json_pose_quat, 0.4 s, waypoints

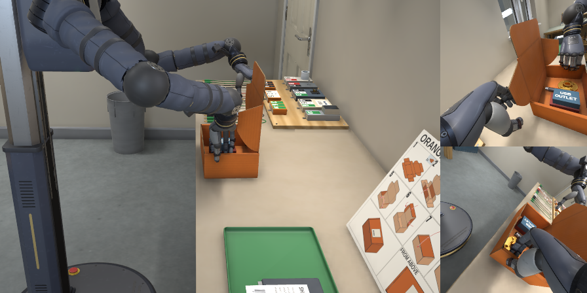R 460 -120 911, 2 -5 -100, -8 100 -5, 3, tips 16 36 124, 21 55 125, 5 54 125, -13 53 122, -28 51 109. L 575 192 982, -10 -38 -92, -72 66 -20, 30, tips 15 -24 124, 21 -69 125, 4 -69 125, -13 -70 121, -27 -71 110. Base. Camera 385 -1423 1505, 6 92 -40, 100 -5 3
{"right": {"position": [0.460, -0.120, 0.911], "rotation": [0.008, -0.041, 0.999, -0.023], "gripper": 0.003, "thumb": [0.016, 0.036, 0.124], "index": [0.021, 0.055, 0.125], "middle": [0.005, 0.054, 0.125], "ring": [-0.013, 0.053, 0.122], "little": [-0.028, 0.051, 0.109]}, "left": {"position": [0.575, 0.192, 0.982], "rotation": [0.123, 0.376, -0.904, 0.161], "gripper": 0.030, "thumb": [0.015, -0.024, 0.124], "index": [0.021, -0.069, 0.125], "middle": [0.004, -0.069, 0.125], "ring": [-0.013, -0.070, 0.121], "little": [-0.027, -0.071, 0.110]}, "base": [0.000, 0.000, 0.000]}

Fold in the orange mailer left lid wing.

{"right": {"position": [0.460, -0.123, 0.898], "rotation": [0.001, -0.037, 0.999, -0.026], "gripper": 0.000, "thumb": [0.022, 0.077, 0.099], "index": [0.019, 0.032, 0.113], "middle": [0.005, 0.041, 0.119], "ring": [-0.012, 0.047, 0.119], "little": [-0.027, 0.049, 0.109]}, "left": {"position": [0.540, 0.180, 0.981], "rotation": [0.128, 0.449, -0.872, 0.148], "index": [0.020, -0.070, 0.125], "ring": [-0.013, -0.069, 0.121], "little": [-0.028, -0.071, 0.109]}}
